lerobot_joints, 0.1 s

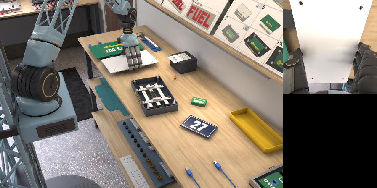R joints -47 41 -8 98 6 44 123, 583 444 37, -1 -4 -100, 6 -100 4, 152, tips 0 -97 173, 30 92 177, 0 92 177, -30 93 177. Torso joints 487. Camera 98 -1019 869, 29 77 -57, 93 -37 -2
{"j1.pos": -47.0, "j2.pos": 40.6, "j3.pos": -8.5, "j4.pos": 98.0, "j5.pos": 5.9, "j6.pos": 43.7, "j7.pos": 123.0, "grip.pos": 100, "thumb_x.pos": 0.0, "thumb_y.pos": -97.3, "thumb_z.pos": 173.1, "index_x.pos": 30.3, "index_y.pos": 92.4, "index_z.pos": 177.1, "middle_x.pos": 0.0, "middle_y.pos": 92.3, "middle_z.pos": 176.9, "ring_x.pos": -30.3, "ring_y.pos": 92.5, "ring_z.pos": 177.1, "t1.pos": 487.1}

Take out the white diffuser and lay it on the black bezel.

{"j1.pos": -47.0, "j2.pos": 41.2, "j3.pos": -8.4, "j4.pos": 98.1, "j5.pos": 6.1, "j6.pos": 42.9, "j7.pos": 122.9, "grip.pos": 99, "thumb_x.pos": 0.0, "thumb_y.pos": -67.8, "thumb_z.pos": 183.1, "index_x.pos": 30.3, "index_y.pos": 78.4, "index_z.pos": 182.1, "middle_x.pos": 0.0, "middle_y.pos": 75.8, "middle_z.pos": 182.9, "ring_x.pos": -30.3, "ring_y.pos": 74.0, "ring_z.pos": 183.1, "t1.pos": 487.3}
